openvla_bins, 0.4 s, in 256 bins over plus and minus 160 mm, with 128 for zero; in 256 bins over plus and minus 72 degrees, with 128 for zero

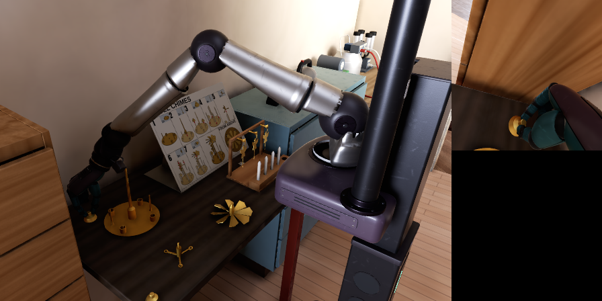R -390 172 1018, -2 87 49, -86 24 -46, 0, tips 15 35 124, 16 56 125, 7 44 65, -10 41 57, -21 40 52. Base. Camera 740, 2 -87 -49

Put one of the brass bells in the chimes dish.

152 115 142 128 78 101 0 128 128 128 128 128 128 128 129 127 128 129 128 128 128 128 128 128 128
